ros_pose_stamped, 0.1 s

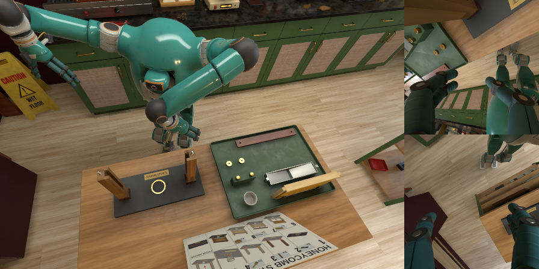R 344 -306 1207, 0 0 -100, 0 100 0, 126, tips 0 -75 146, 12 74 147, -12 74 147. L 389 204 1069, -29 32 -90, -20 -94 -27, 50, tips 0 34 146, 12 -33 147, -12 -33 147. Base. Camera 794 301 1742, -53 -5 -85, -19 98 6
right_pose: {position: {x: 0.3435, y: -0.3056, z: 1.2072}, orientation: {x: 0.000, y: -1.000, z: -0.001, w: 0.001}}
right_gripper: {position: 0.1261}
right_thumb: {thumb_x: 0.0000, thumb_y: -0.0749, thumb_z: 0.1456}
right_index: {index_x: 0.0115, index_y: 0.0737, index_z: 0.1467}
right_middle: {middle_x: -0.0115, middle_y: 0.0737, middle_z: 0.1467}
left_pose: {position: {x: 0.3891, y: 0.2039, z: 1.0685}, orientation: {x: -0.972, y: 0.079, z: 0.162, w: 0.150}}
left_gripper: {position: 0.0496}
left_thumb: {thumb_x: 0.0000, thumb_y: 0.0340, thumb_z: 0.1458}
left_index: {index_x: 0.0115, index_y: -0.0326, index_z: 0.1467}
left_middle: {middle_x: -0.0115, middle_y: -0.0328, middle_z: 0.1466}
base: {forward: 0.0000, left: 0.0000, turn_left: 0.000}

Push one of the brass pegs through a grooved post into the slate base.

right_pose: {position: {x: 0.3436, y: -0.3056, z: 1.2071}, orientation: {x: 0.000, y: -1.000, z: 0.000, w: 0.001}}
right_index: {index_x: 0.0115, index_y: 0.0736, index_z: 0.1468}
right_middle: {middle_x: -0.0115, middle_y: 0.0736, middle_z: 0.1468}
left_pose: {position: {x: 0.3647, y: 0.2493, z: 1.0772}, orientation: {x: -0.982, y: -0.052, z: 0.140, w: 0.116}}
left_gripper: {position: 0.0502}
left_thumb: {thumb_x: 0.0000, thumb_y: 0.0340, thumb_z: 0.1459}
left_index: {index_x: 0.0115, index_y: -0.0328, index_z: 0.1467}
left_middle: {middle_x: -0.0115, middle_y: -0.0330, middle_z: 0.1466}
base: {forward: 0.0000, left: 0.0001, turn_left: 0.000}
